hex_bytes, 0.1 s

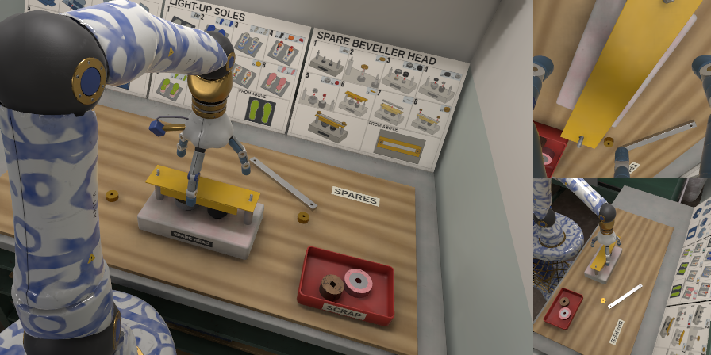R -48 568 617, 0 100 0, 25 0 97, 142, tips 0 -79 147, 70 40 147, -70 40 147. Base. Camera 721, 9 67 73, 99 -13 0

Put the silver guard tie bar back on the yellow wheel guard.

7E082F7D880080080024B8008128037F27F880280E7F9802800800800
